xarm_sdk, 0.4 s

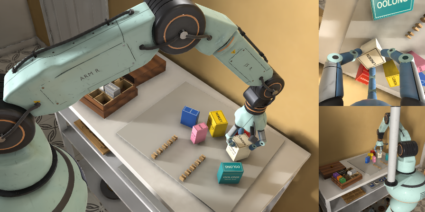R 561 -258 82, 1 -1 -100, -13 99 -1, 53, tips 0 -35 146, 28 16 146, -31 19 146. Base. Camera -69 -485 824, 51 49 -71, 73 -68 5
arm.set_servo_cartesian([561.5, -257.8, 82.3, -179.6, 0.3, -172.6])
arm.set_gripper_position(316)
arm.move_thumb(0.0, -35.0, 146.2)
arm.move_index(27.7, 16.1, 145.8)
arm.move_middle(-30.8, 19.2, 146.3)
base.move(0.0, 0.0, 0.0)

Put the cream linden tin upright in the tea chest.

arm.set_servo_cartesian([557.1, -244.1, 142.1, -179.5, 0.4, -179.5])
arm.set_gripper_position(226)
arm.move_thumb(0.0, -22.3, 142.8)
arm.move_index(14.8, 8.7, 141.3)
arm.move_middle(-15.5, 7.8, 140.5)
